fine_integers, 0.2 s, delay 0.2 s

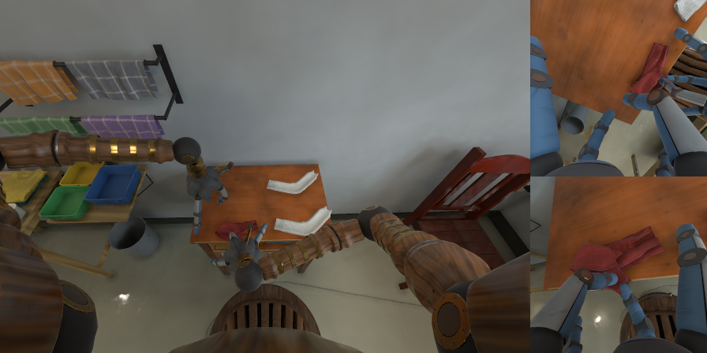R 379 106 -4, 59 22 -78, -62 -50 -61, 6, tips 0 -16 177, 128 0 171, 0 9 176, -128 0 171. L 512 202 128, -2 -8 -100, -27 -96 8, 28, tips 0 24 179, 146 0 157, 0 -24 179, -144 0 160. Base. Head 0 54. Camera 100 -7 861, 58 0 -81, 0 -100 0
37897,10598,-413,-22777,11846,-6033,564,0,-1606,17692,12839,2,17096,-44,919,17610,-12781,-11,17086,51213,20212,12759,30286,-4220,-128,2810,0,2385,17883,14626,0,15738,-3,-2385,17871,-14359,2,15978,0,0,0,-17,9512

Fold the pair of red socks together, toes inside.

38047,10739,-145,-22778,11845,-6031,0,0,-1288,17596,12380,2,17335,32,635,17491,-12352,-11,17280,51212,20213,12751,30288,-4219,-132,2833,0,2410,17908,14581,0,15700,-3,-2431,17880,-14647,2,15706,-10,10,0,-20,9510
